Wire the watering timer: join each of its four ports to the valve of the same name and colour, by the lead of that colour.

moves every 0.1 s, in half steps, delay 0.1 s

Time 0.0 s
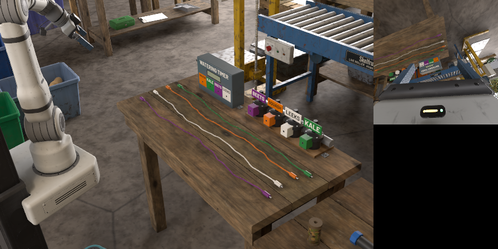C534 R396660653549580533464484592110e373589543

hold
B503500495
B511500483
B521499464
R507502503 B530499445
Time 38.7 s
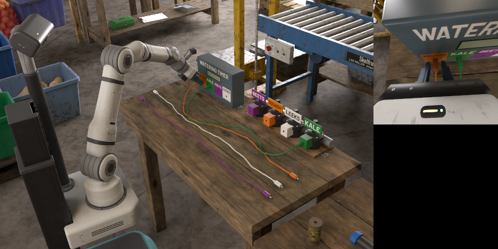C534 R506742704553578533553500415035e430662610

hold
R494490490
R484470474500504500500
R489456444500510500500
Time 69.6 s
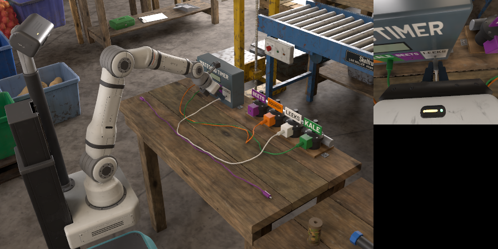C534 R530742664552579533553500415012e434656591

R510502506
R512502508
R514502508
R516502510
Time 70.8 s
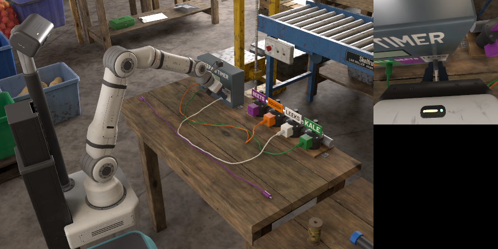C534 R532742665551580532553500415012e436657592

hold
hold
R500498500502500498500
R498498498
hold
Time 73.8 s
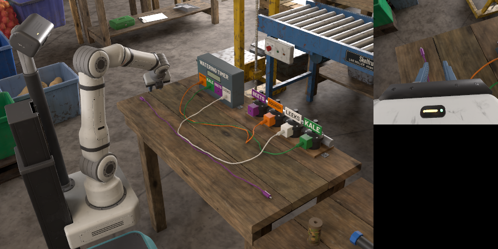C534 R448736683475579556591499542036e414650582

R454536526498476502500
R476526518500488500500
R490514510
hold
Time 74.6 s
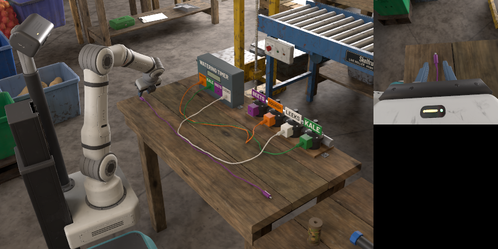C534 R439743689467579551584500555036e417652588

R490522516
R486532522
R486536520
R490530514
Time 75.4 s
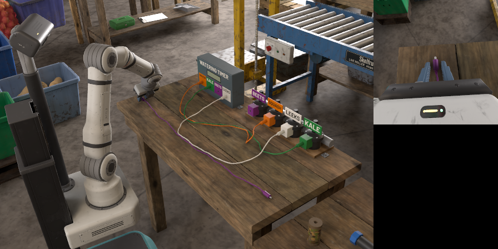C534 R435752694467579551583500555028e419654595

hold
R500500500500500500472
hold
hold
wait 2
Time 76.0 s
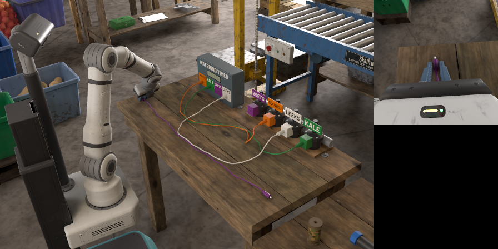C534 R435752694467579551584500555013e419654595

hold
hold
hold
R512474506500504500500
R526448514500512500500
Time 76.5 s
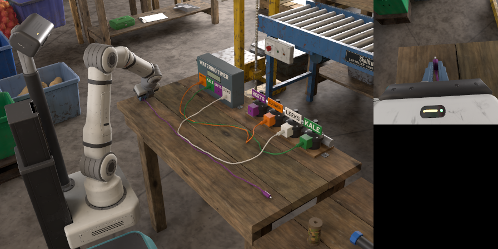C534 R437749695468579552585500553012e419654594

R546428522500526500500
R564418527500540500500
R578424525500548500500
R586438519500550500500
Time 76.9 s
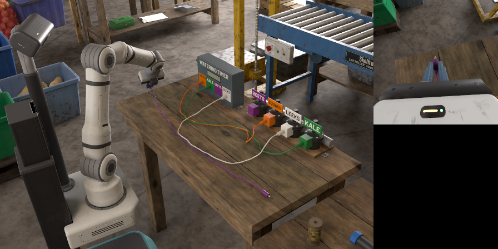C534 R452733700485580558597500525012e418652590

R592456515500550500500
R596470511500550500500
R596480503500550500500
R596488493500550500500
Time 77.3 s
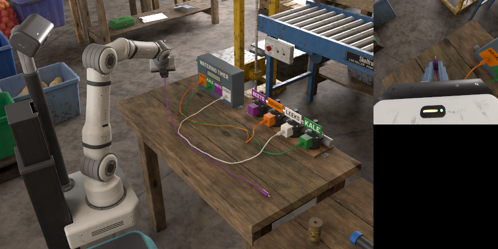C534 R470727702504580560600500493012e420653591

R592496479500550500500
R590502467500550498500
R583508451500550498500
R575514439500550500500
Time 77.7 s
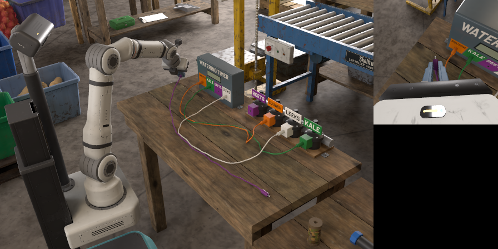C534 R490727695526580554590500457012e422653591

R569520429500550500500
R567528421500550500500
R569538419500550500500
R569546425498548500500
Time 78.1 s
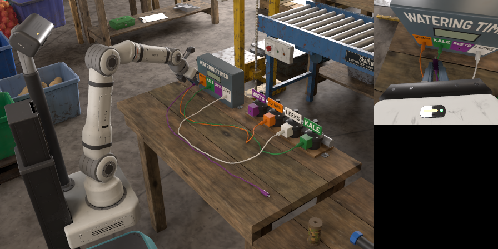C534 R505733678544579542568501427012e423653588

R562548457498536500500
R548544490498522500500
R532528504498510500500
R520510506500504500500
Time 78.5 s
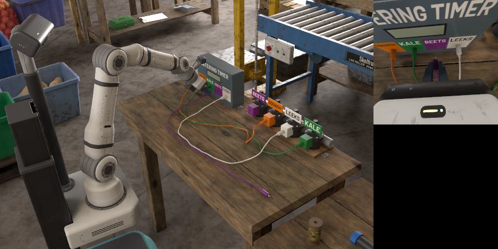C534 R516742674551580532553500415012e428655593

hold
hold
hold
hold
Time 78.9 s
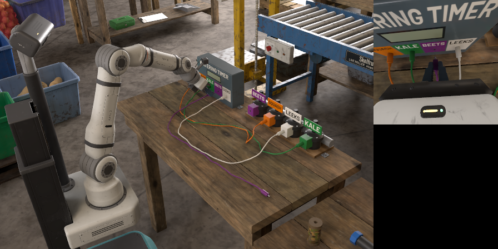C534 R517742674551580532553500415012e429656593

hold
R502500502
R506500504
R508500506
R510498506
R510500506
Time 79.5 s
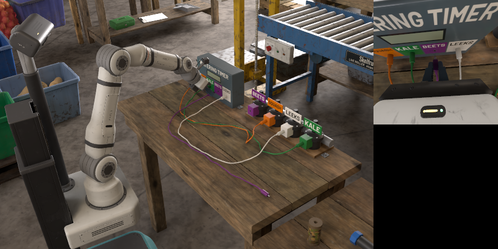C534 R518742675551580532553500415012e431656594

R510500506
R508498506
R508498506
R508500506
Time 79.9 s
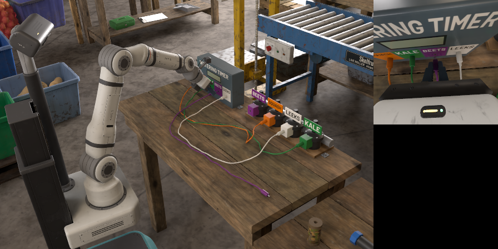C534 R520742676551580532553500415012e432657596

R510500506
R510500506
R510500508
R510500508
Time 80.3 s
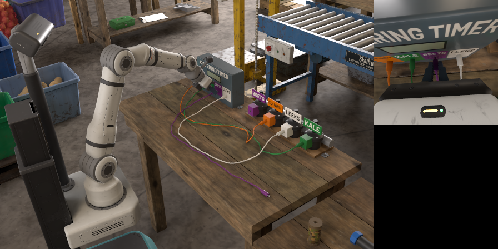C534 R522742677551580531553500415012e433658597

R512500510
R514500510
R514500510
R514498510
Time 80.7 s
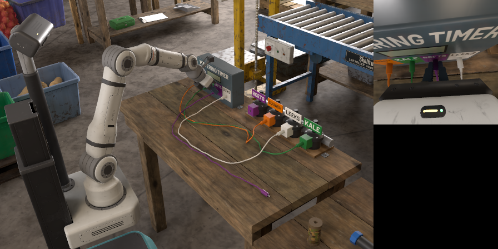C534 R523742678550581531553500415012e435659598

R516498512
R520498514
R502500502502500498500
hold
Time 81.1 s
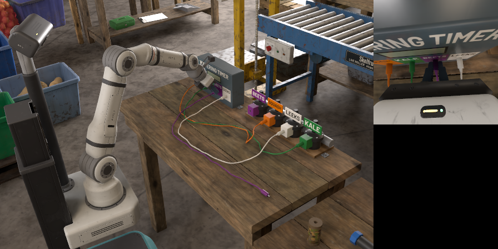C534 R523742678549582530553500415012e435659598

hold
hold
hold
hold
R500498502502500496500
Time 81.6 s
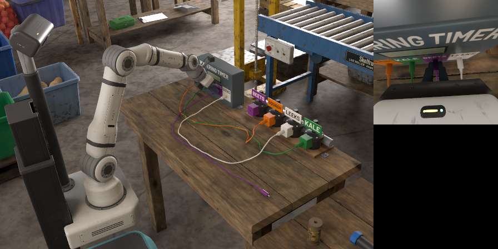C534 R523742678550581531553500415012e435659598

R498498500
hold
hold
R496498500502498500524
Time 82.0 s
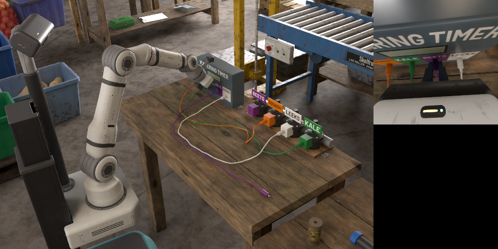C534 R523742678551580531553500415012e434658598

hold
R496498500500500500500
hold
hold
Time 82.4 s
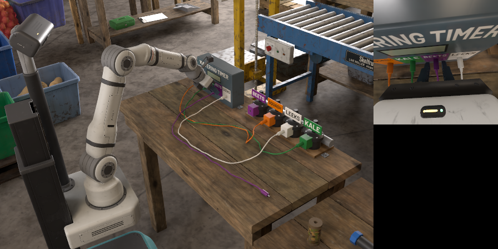C534 R523742678551580532553500415036e434658597

hold
R494490490
R484472474500504500500
R481460444500510500500
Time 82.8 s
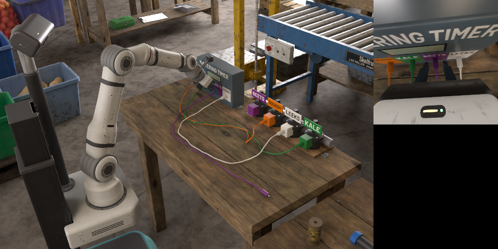C534 R521739676551580531552500415036e431657595

R491458410500518500500
R509468386500526500500
R523480380500530500500
R531492380500534500500
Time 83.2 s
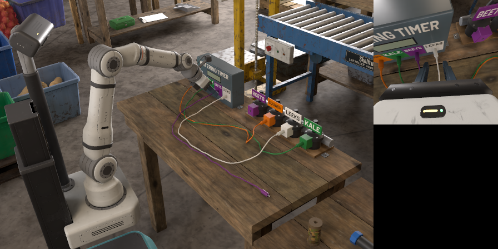C534 R523732650557580521534500406036e423652583

R535496378500536500500
R535496378498536500500
R535496378498536500500
R535496376498538500500
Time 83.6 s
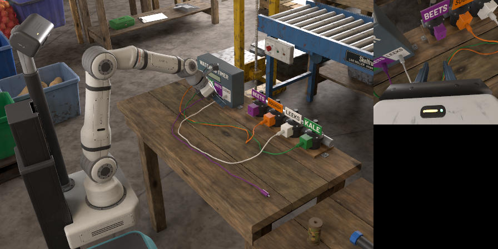C534 R530731627560580507511500401036e421650577

R533496376500540498500
R531498376500540498500
R529498374498540500500
R525500374498540500500
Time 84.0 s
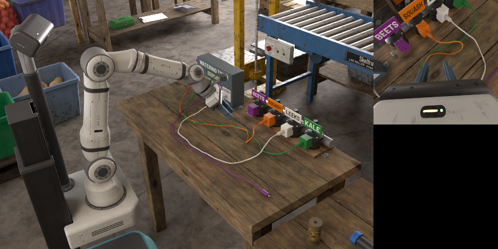C534 R536730600560579489482500402036e420650573

R521504374498540500500
R517504374498540500500
R517506374498540500500
R515506374498540498500
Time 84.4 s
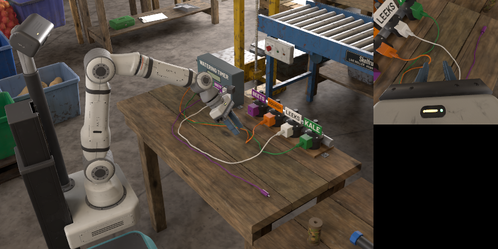C534 R540731569553579470451500413036e423650571

R515506374500538498500
R513508374500536500500
R515510374498534500500
R519516378498532500500
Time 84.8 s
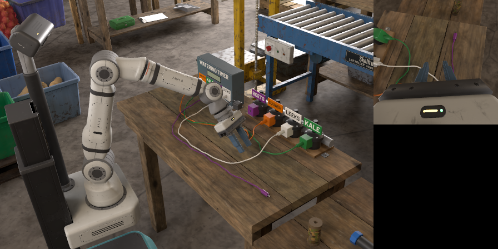C534 R543733545545579459432500427036e430652567

R523528382498532500500
R525534398498528500500
R525536424498520500500
R519528450498512498500
